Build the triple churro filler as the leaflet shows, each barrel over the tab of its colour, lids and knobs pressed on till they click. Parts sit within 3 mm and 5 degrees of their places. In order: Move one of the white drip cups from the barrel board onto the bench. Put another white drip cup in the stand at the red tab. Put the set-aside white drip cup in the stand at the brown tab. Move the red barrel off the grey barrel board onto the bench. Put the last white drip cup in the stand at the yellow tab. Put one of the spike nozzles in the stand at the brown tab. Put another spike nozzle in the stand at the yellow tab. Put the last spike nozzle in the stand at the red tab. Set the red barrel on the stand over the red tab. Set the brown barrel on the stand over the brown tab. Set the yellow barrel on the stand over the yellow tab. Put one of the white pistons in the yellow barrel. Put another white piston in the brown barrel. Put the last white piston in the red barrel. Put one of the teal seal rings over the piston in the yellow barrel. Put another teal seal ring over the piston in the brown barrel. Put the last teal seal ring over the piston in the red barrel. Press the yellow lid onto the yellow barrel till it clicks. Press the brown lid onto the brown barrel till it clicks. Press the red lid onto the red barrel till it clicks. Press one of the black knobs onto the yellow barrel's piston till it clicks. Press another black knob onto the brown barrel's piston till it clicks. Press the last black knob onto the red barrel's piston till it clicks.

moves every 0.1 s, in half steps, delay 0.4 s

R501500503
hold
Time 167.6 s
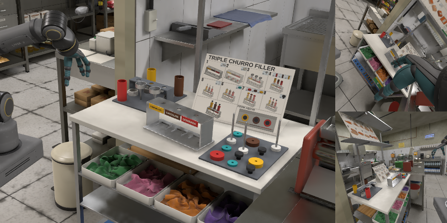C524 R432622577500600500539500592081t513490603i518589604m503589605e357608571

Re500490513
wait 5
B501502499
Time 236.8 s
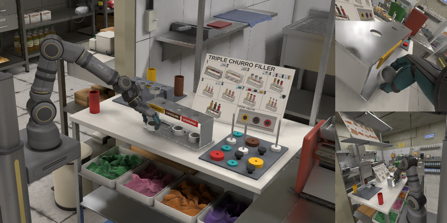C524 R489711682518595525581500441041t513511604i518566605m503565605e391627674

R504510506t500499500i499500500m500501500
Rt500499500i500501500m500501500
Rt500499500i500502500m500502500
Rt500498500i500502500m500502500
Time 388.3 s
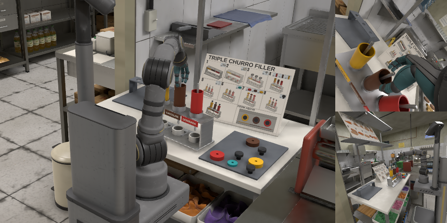C524 R517661680501600500545499589049t512509605i520570605m506570606e495615578

R524410475500518500500
R541432451500530500500e517502476
R563472425500538500500
R578508407500544500500
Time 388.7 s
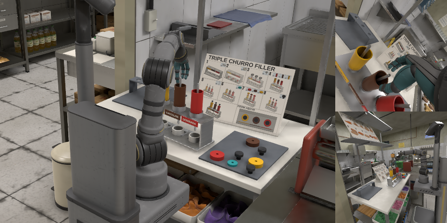C524 R517655680501600501545499589049t512508605i520570605m506570606e495615578

R588534396500544500500
R592548391500544500500
R592554391498544499500
R590560390497544501500e507518428
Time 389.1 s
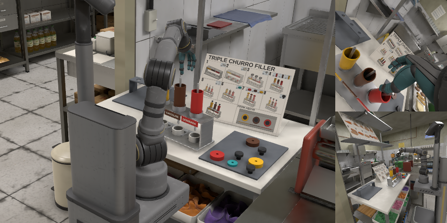C524 R523645673501600501558499582049t512508605i520570605m506570606e496615576

R589564394497546501500e501518437
R586572395499546502500
R585578399500546500500
R579586403498546499500
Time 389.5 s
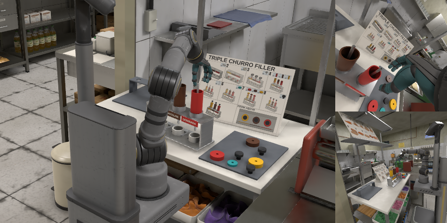C524 R537652657501600501575499566049t512508605i520570605m506570606e500618563

R575596408498544499500
R571606415498544499500e479500494
R564616423500544500500e481494510
R556624433500542500500e485486531
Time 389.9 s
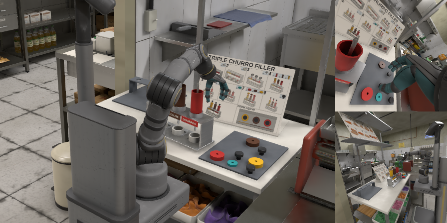C524 R550663641500600501589500546049t512508605i520570605m506570606e500620554

R546632444500540500500e489478555
R538638454500538500500e492474582
R527634467500534500500e498474601
R519624477500528500500
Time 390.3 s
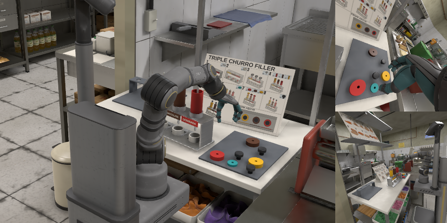C524 R561679628500600500597500525049t512508605i520570605m506570606e497621552

R509598486500520500500
R505570491500514500500
R501540496
hold
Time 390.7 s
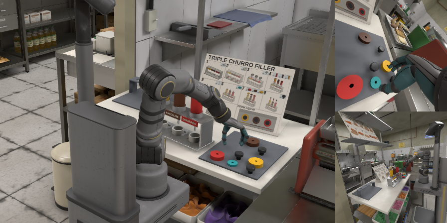C524 R566699622500600500600500505049t512508605i520570605m506570606e495617562

R502508501
hold
hold
hold
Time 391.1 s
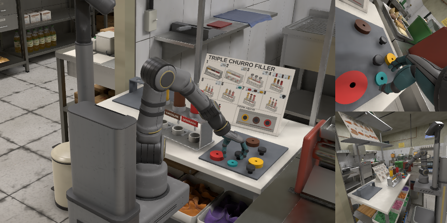C524 R567710620500600500600500498049t512508605i520570605m506570606e495615575

hold
R502512501
R502526501
R502536501
R500536500
R500526500
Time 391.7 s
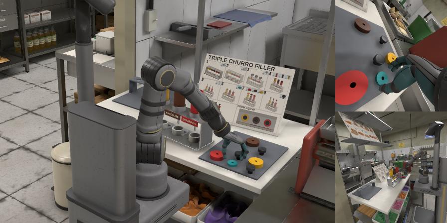C524 R567711620500600500600500497049t512508605i520570605m506570606e495615577

hold
hold
Rt500504500i500498500m500497500
Rt500510500i500492500m500491500
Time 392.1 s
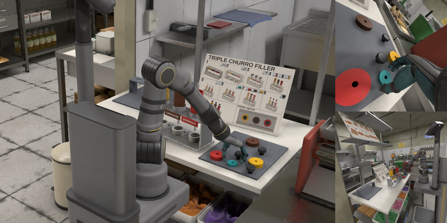C524 R567715620500600500600500497049t512508605i520570605m506570606e496615582

Rt500513500i500488500m500488500
Ri500489500m500487500
Rt500503499i500499499m500498499
Rt501506499i499498499m500499499
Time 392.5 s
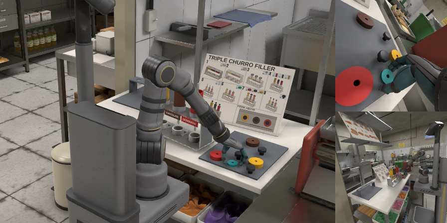C524 R567716620500600500600500498049t512509605i520570605m506570605e496615584

Rt501507498
Rt501508498i500495499m499497499
Rt501507499m499496499
hold
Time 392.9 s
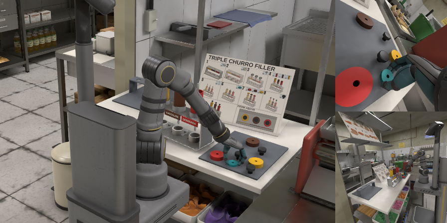C524 R567716620500600500600500497033t512516605i520562606m506562606e496615584

hold
hold
hold
hold
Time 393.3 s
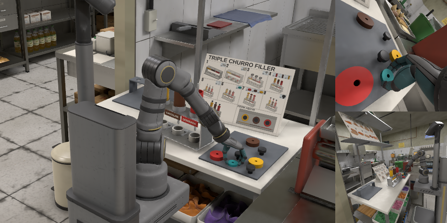C524 R567717620500600500600500498032t512518604i520562605m505563605e496616584

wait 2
R500484500500498500500
R499462504500496500500
R490424516500488500500
R481394529500480500500
R466376547500472500500
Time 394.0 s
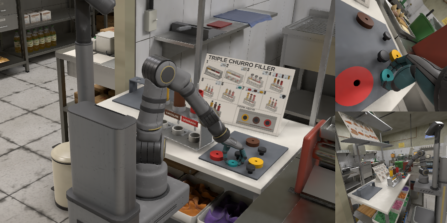C524 R567717620500600500600500498032t512518604i520562605m505562605e496616584

R452370562500468500500e504518393
R444372573499464502500e512518419
R439372580499464502500e516516444
R438374584499462502500e517512470
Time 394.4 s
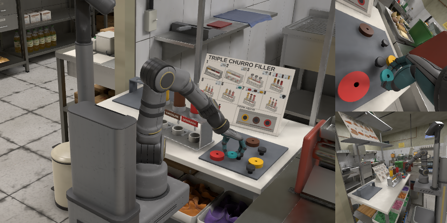C524 R566706623500600500600500504032t512517604i520562605m505562605e495615574

R437376586499462502500e517506489
R437376586499462502500e516502504
R437376586500462500500e515496518
R435376585500462500500
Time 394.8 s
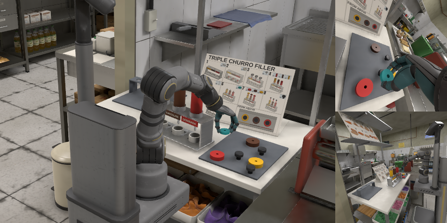C524 R559689632500600500598500519032t512517604i520562605m505562605e496618559

R435376585502464501500
R438382584502464501500
R442392579500464500500
R450422569500466500500
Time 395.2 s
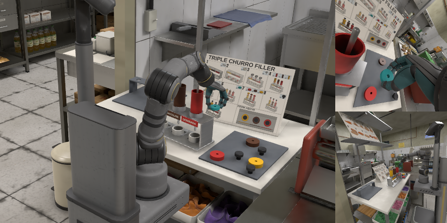C524 R548667646500600500591500540032t512517604i520562605m505562605e498618559

R458456557500470500500
R471492539502476501500
R483514524502482501500t501506499i499497500m501499500
R493522513
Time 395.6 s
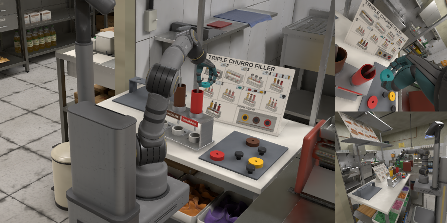C524 R538650659500600500582500557032t512517604i521562605m505562605e499617566

R498520506
Rt500505499
R502506501
hold
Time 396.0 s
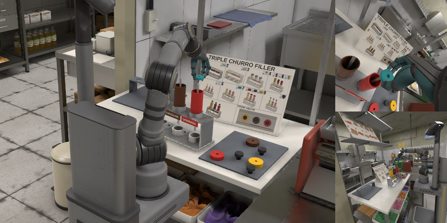C524 R533648665500600500575500567033t513517604i520562605m505562605e498616570

hold
hold
hold
hold
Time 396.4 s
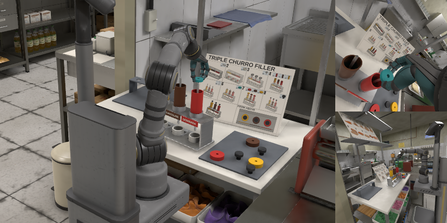C524 R533650665500600500573500568033t512517604i520562605m506563605e498616570

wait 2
R502508501
R502516501
R502524501
R502530501
R502538501
R502546501
R500544500
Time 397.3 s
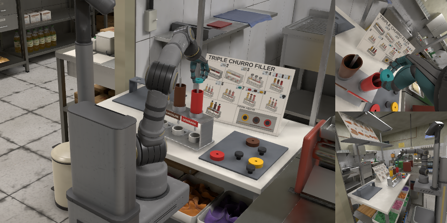C524 R533651665500600500574500568033t512517604i520562605m506563605e498616570

R500534500e508502496
R500520500
hold
R502504501
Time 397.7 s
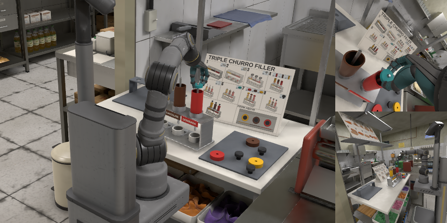C524 R533657665500600500574500568033t512517604i520562605m506563605e498616569

hold
hold
Rt501504500
Rt500501500i500499500m500499500
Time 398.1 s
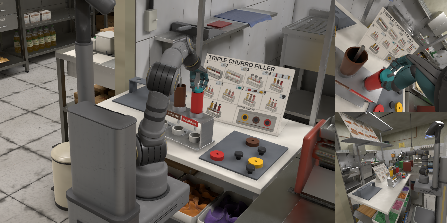C524 R533660665500600500574500568033t512517604i520562605m506563605e499616569

R502502501t500499500i500501500m500501500
Rt500499500i500502500m500502500
Rt500498500i500502500m500503500
Rt500498500i500503500m500503500
Rt500494500i500505500m500505500
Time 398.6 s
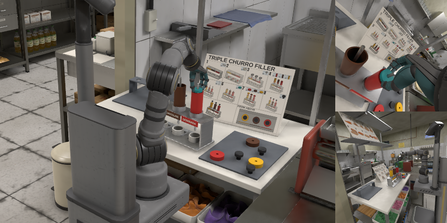C524 R533660665500600500574500568034t512516605i520563606m506563605e499616569

Rt500494500i500505500m500505500
hold
hold
hold
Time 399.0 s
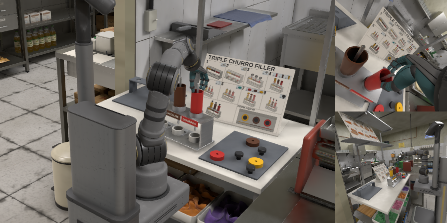C524 R533661665500600500574500568039t512514605i520566606m506566605e499616569

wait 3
R503496499
R503484499
R503468499t501498500i500502500m499502500
R502444501t501492500i500508500m499507500
R503432499t500491500i500509500m500508500
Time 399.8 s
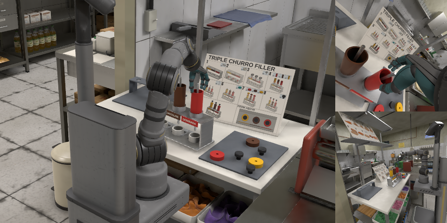C524 R533661665500600500574500568048t512509605i520570606m506570605e499616569

R512444491i500506500
R526472482t500497500
R547514464
R567548450499502502500
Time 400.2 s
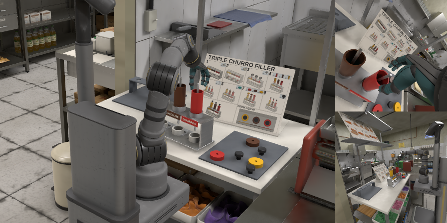C524 R533656665500600501574500568057t513505605i520575606m505574606e499616569

R580574437499504502500e519512454
R588588432
R590594428500504500500
R591596429
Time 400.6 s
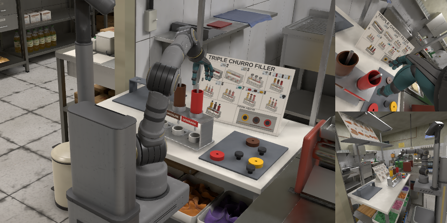C524 R537652662500600501574500568066t513500605i520578606m506578605e499616568

R591596429498504499500
R591596429500504500500e511510481
R592596427e515508488
R592596427500504500500e520508492
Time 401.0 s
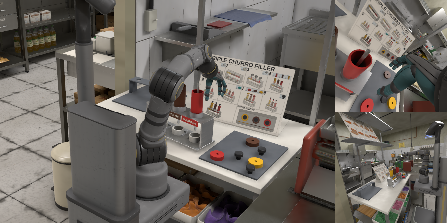C524 R550665652499600500575500566066t513500605i520578606m506578605e502618561

R590596426e526506499
R591594429499504497500e533508501
R591594429499504497500
R591594429
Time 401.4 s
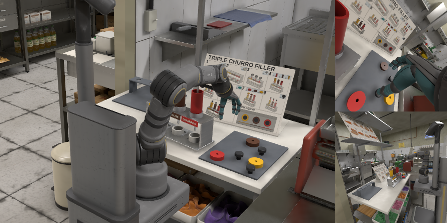C524 R564679641499600500576500565066t513500605i520578606m506579605e503620558

R583590434500504500500
R571584443500504500500
R551570459
R532552475
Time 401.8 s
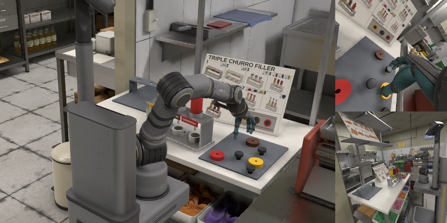C524 R578694631500600500577500564066t513500605i520578606m506579605e508621558

R515532488
hold
hold
hold
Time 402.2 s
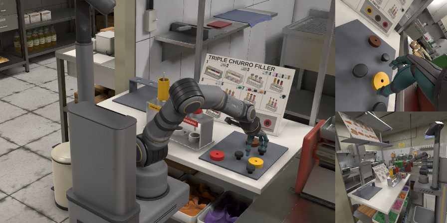C524 R588706622499600500578500562066t513500605i520578606m506579605e517625557

hold
hold
hold
R502516501
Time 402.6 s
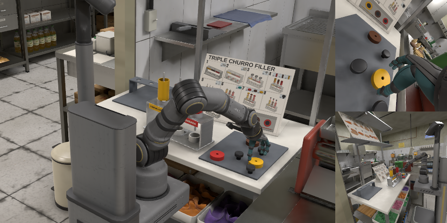C524 R589709621500600500578500562066t513500605i520578606m506579605e519626557

R502532501
R502544501
R501544503
R499532502
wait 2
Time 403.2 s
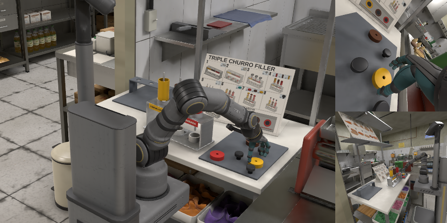C524 R589711621499600500578500562066t513500605i520578606m506579605e519626558

Rt500502500i500499500m500497500
R502500501t500508500i500493500m500492500
Rt500511500i500489500m500488500
Rt500511500i500490500m500488500
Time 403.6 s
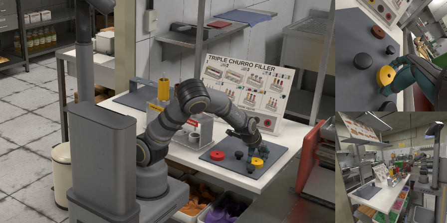C524 R589716621499600500578500562066t513500605i520578606m506579605e521626560

Rt500505500i500491500m500498500
Rt500503500i499501500
R500500500t500508500i499500500m500498499
Rt501512499i499498499m500495498
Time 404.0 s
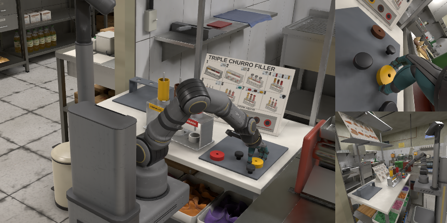C524 R589716621500600500578500562051t513507605i520571606m506570606e522626560

Rt501510500
Rt500511499i500494500m500493499
hold
hold
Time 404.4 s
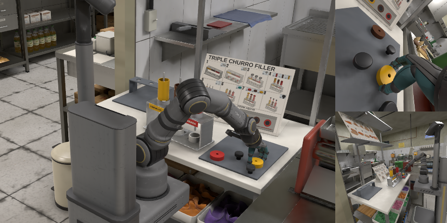C524 R590716621500600500578500562051t513507605i520571606m506570606e522626560

hold
hold
hold
hold
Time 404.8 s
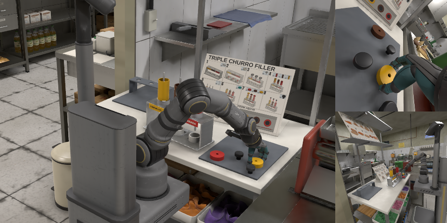C524 R589716621500600500578500562050t513508605i520570606m506570605e522626560

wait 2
R500484500
R499464502
R497426503500496500500
R493396508500494500500
R485370514500492500500
R475360521500490500500
R463356531500488500500e460494475
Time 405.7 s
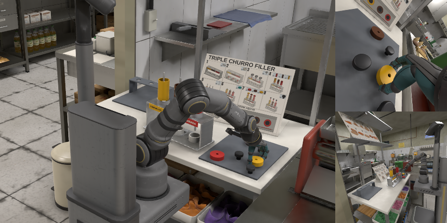C524 R589714621499600500578500562050t513508605i520570606m506570605e521626559

R454360541500488500500e466494482
R442366549500488500500
R432374559499488502500
R421384565499486502500
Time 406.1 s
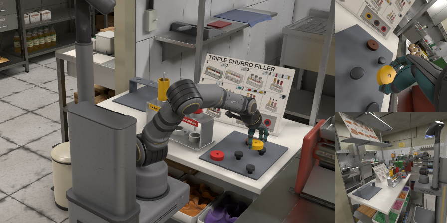C524 R587695623500600500576500565050t513508605i520570606m506570605e515625554

R414394573499486502500
R408404578500486500500
R402414584500486500500e489488524
R397424586499486502500
